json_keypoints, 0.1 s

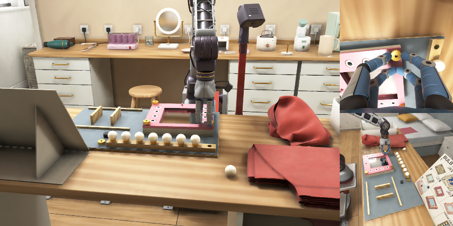R 741 42 870, 0 1 -100, 100 -4 0, 18, tips 19 -17 146, 18 17 146, -18 5 142, -18 -6 142. Base. Camera 1786 86 1314, -92 -15 -37, -15 99 -2
{"arm": {"points": [740.9, 40.9, 989.6, 722.2, 42.3, 869.6, 759.7, 40.9, 869.6], "thumb": [18.5, -16.5, 146.2], "index": [18.4, 17.0, 146.2], "middle": [-18.4, 5.4, 142.3], "ring": [-18.4, -6.3, 142.4]}, "base": [0.0, 0.0, 0.000]}

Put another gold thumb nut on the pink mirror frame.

{"arm": {"points": [731.6, 44.4, 989.6, 721.3, 50.7, 869.7, 740.7, 38.4, 869.6], "thumb": [18.5, -3.0, 140.8], "index": [18.4, -2.5, 138.4], "middle": [-18.4, -3.1, 138.4], "ring": [-18.4, 2.3, 138.3]}, "base": [0.0, -0.2, 0.000]}
